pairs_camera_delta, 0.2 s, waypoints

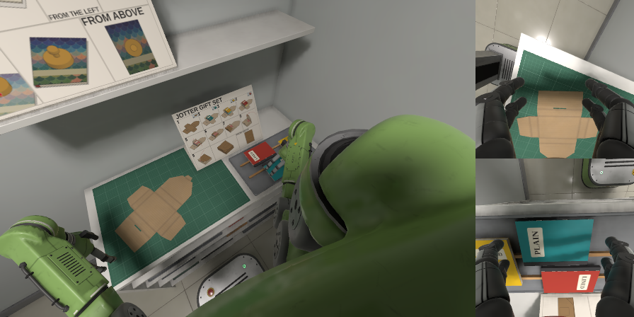R 222 23 885, -6 49 87, -84 45 -31, 126, tips 18 -85 140, 18 85 140, -18 85 140, -18 -85 140. L -479 324 620, 0 57 82, -80 -49 34, 96, tips 18 56 147, 18 -56 147, -18 -56 147, -18 56 147. Base. Camera 1651, 0 -57 -82

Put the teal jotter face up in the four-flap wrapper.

R: position x=-3 y=+12 z=+27 rotation rx=+0.2 ry=+0.0 rz=+0.0 thumb thumb_x=+0 thumb_y=+0 thumb_z=+0 index index_x=+0 index_y=+1 index_z=+0 middle middle_x=+0 middle_y=+0 middle_z=+0 ring ring_x=+0 ring_y=-1 ring_z=+0 | L: position x=+0 y=+0 z=+0 grip=-1 thumb thumb_x=+0 thumb_y=+0 thumb_z=+0 index index_x=+0 index_y=+0 index_z=+0 middle middle_x=+0 middle_y=+0 middle_z=+0 ring ring_x=+0 ring_y=+0 ring_z=+0 | base forward=+0 left=+0 turn_left=+0.0
